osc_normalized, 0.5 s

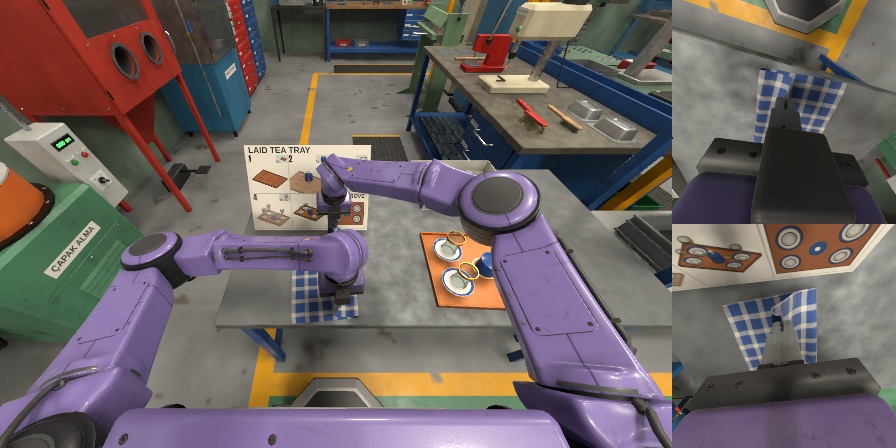R 590 12 918, 9 4 -100, 9 -100 -3, 3. L 345 -10 917, 1 -1 -100, -8 100 -1, 2. Base. Head 0 50. Camera 127 0 1463, 64 0 -77, 0 -100 0

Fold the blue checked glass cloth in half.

[-0.030, 0.267, -0.264, 0.015, -0.031, -0.001, 0.89, -0.026, 0.265, -0.268, 0.000, 0.000, 0.000, 1.00, 0.000, 0.000, 0.000, 0.000, 0.000]
